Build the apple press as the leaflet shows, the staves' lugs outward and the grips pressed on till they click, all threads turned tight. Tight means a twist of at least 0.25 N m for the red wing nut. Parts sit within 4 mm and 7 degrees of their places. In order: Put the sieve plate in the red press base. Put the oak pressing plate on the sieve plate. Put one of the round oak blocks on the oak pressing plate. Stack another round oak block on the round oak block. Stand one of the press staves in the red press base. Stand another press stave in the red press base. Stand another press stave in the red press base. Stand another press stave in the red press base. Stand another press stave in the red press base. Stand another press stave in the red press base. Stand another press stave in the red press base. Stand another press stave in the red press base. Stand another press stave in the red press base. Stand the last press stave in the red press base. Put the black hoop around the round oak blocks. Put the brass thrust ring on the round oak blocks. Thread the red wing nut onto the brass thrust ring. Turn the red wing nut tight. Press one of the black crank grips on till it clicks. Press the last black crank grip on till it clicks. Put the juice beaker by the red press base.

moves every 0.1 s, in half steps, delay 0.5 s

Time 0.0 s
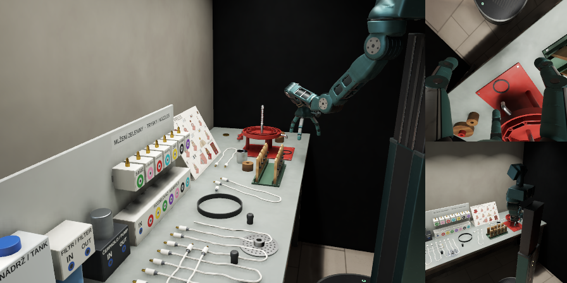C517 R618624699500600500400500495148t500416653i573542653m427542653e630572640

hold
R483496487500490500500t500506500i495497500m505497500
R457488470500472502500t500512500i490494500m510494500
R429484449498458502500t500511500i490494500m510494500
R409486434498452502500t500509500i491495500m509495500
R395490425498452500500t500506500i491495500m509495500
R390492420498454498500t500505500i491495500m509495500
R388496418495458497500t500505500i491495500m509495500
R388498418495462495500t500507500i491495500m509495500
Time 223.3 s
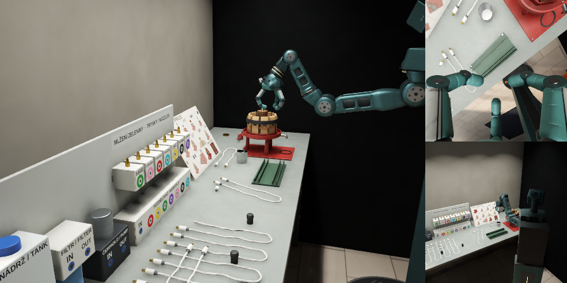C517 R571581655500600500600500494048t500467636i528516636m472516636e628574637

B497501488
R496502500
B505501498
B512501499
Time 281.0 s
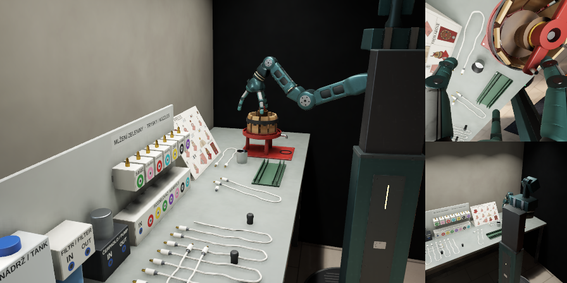C517 R554591703501600499596499473148t500416653i578545650m428542652e612574668

R504500498i479488507
R513500499i479488507
R517502499
R512502497
Ri489494503
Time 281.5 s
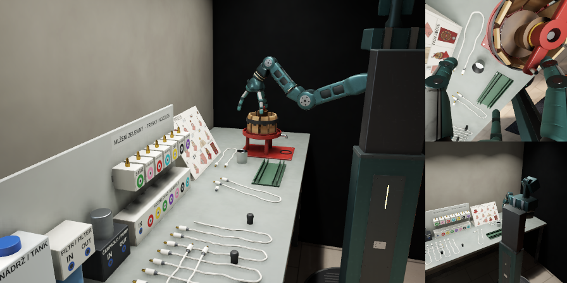C517 R554591703500600499596499472148t500416653i577545650m428542652e612574668

R499500498i494496502
Ri497498501
Ri499499500
R498494501i501500500
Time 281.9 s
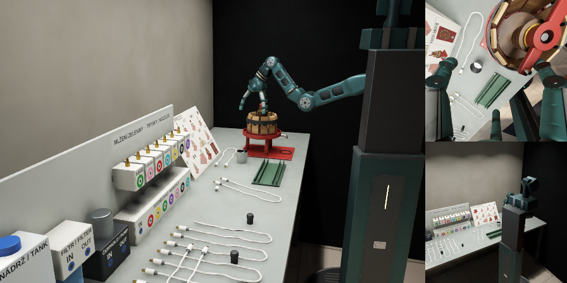C517 R558591703500600500597500476146t500416653i565538655m428542652e614577669

R498486501i502501499
R498478501i503502499
R500472500i504502499
R500462500i504503498
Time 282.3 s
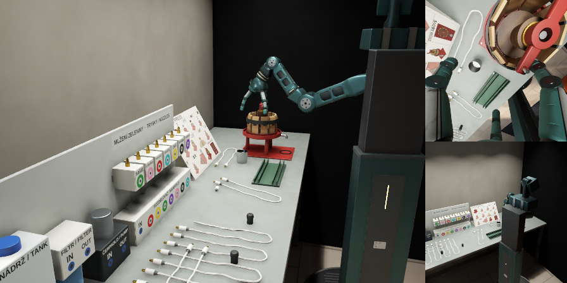C517 R558591703500600500597500477144t500416653i564537656m428542652e614577669

R503456497t500504500i502501498m503498500
R516476476500502500500t500509500i496498498m508496500
R529504455500506500500t500512500i492496499m511494500
R536528441t500511500i491495499m510494500
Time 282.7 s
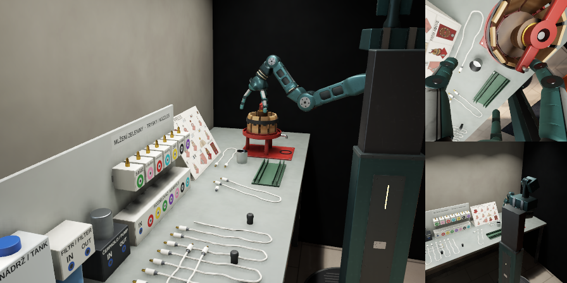C517 R558588703500600500597500477147t500416653i567538655m428542652e613574670

R532532443t500508500i491495500m510494500
R521524463t500506500i491495500m510494500
R507510486t500505500i490494500m510494500
Rt500505500i490494500m510494500
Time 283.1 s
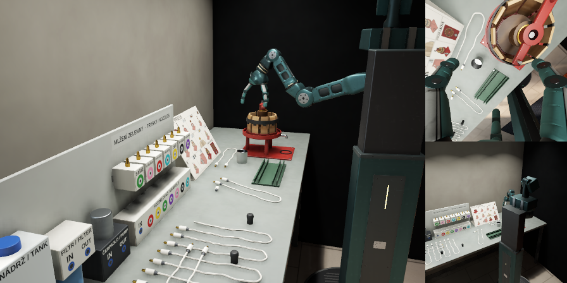C517 R559582700500600500597500476138t500422653i566538653m433539653e613574668

Rt500507500i490494500m510494500
Rt500508500i490494500m510494500
Rt500509500i490494500m510494500
Rt500509500i490494500m510494500
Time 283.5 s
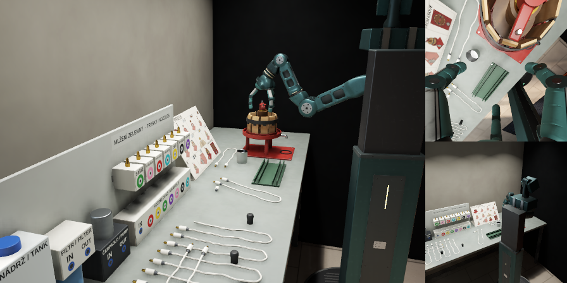C517 R565587691500600500597501475113t500433653i555532653m445531653e615582664

R499498498t500509500i489494500m510494500
Rt500508500i489494500m511494500
Rt500511500i490494500m509495500
R500500500t500512500i495497500m505497500
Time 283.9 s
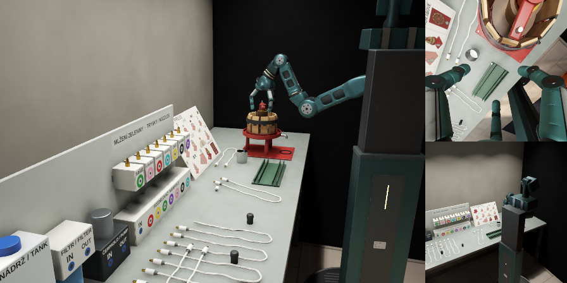C517 R565587691500600500597500475089t500441653i543525653m457525653e614582664

Rt500513500i496498500m503498500
Rt500506499i498499499 B500500501
Rt500507497i489494496m511493496 B498500505
Rt500504500i499500500m501500500 B494500514
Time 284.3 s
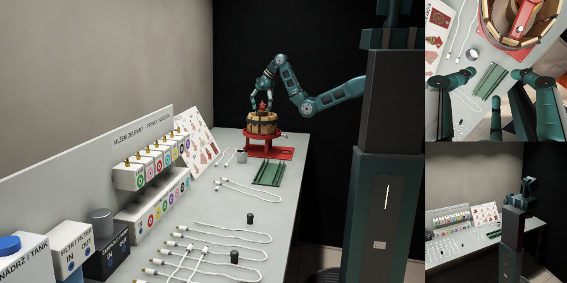C517 R565587691500600500597500475063t500452653i531518653m469518653e614582664

Rt500506499i494497498m506496498 B489500525
R498500494t500515496i485492493m515491493 B485500536
Rt500500501i502501501m498501501 B481499545
Rt500497502i508504503m493504503 B477499553
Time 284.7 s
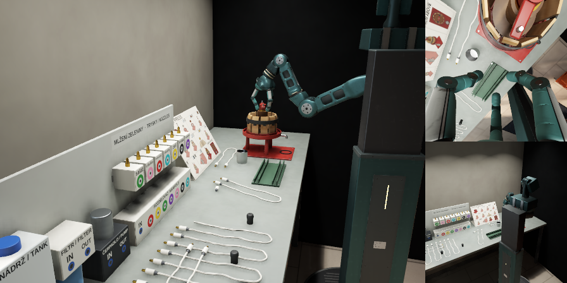C517 R564587690500600500597500475048t500465653i526515652m473515653e614582664

B474499560
R499498498 B471498566
B469498574
R499498496 B466497579
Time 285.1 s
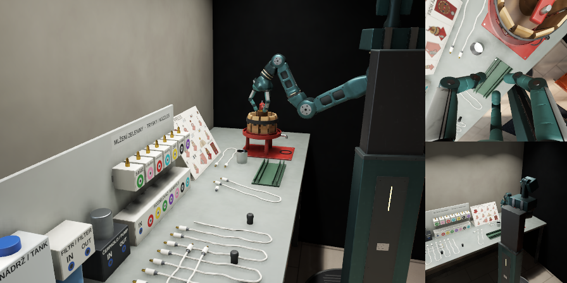C517 R557587678500600500598500482023t500476650i515509648m485509648e608582652

B465497581
R502500498500498500500 B464497584
B463497584
B463497586
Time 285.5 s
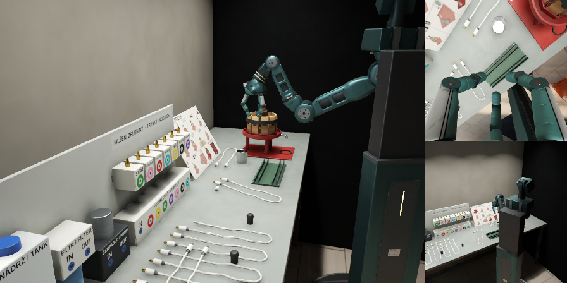C517 R545587645500600500600500500043t500470653i526515653m475514653e599582628

R502498500 B464497584
B465497582
B466497579
B467497574
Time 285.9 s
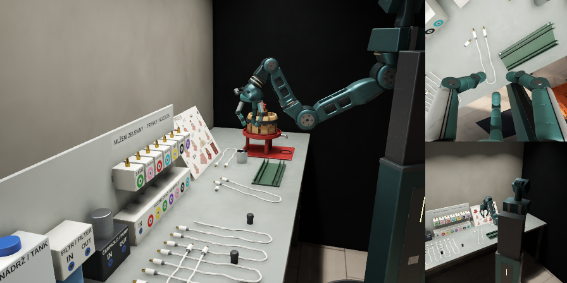C517 R538587599500600500597500524043t500470653i526515653m475515653e595582595

B470498568
B473498560
R500500504 B477498554
R499500506 B480498547
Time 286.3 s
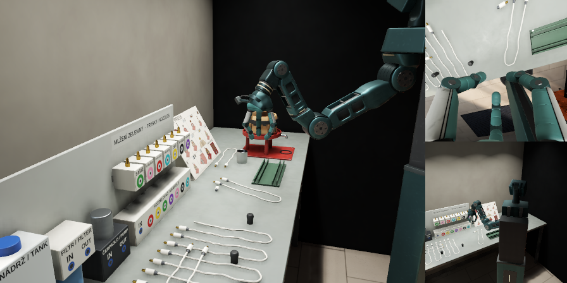C517 R543587547500600500587500549043t500470653i526515653m475515653e598582562

B484499537
B488499527
R499500504 B493499517
R498500506500502500500 B497499509
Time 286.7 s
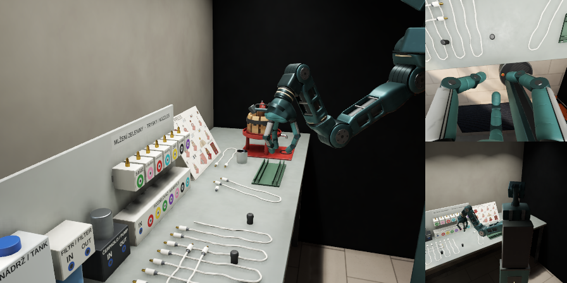C517 R555587513500600500576500564043t500470653i526515653m475515653e606582538

B504499507
B514499512
B526500522
R496502502 B537501534
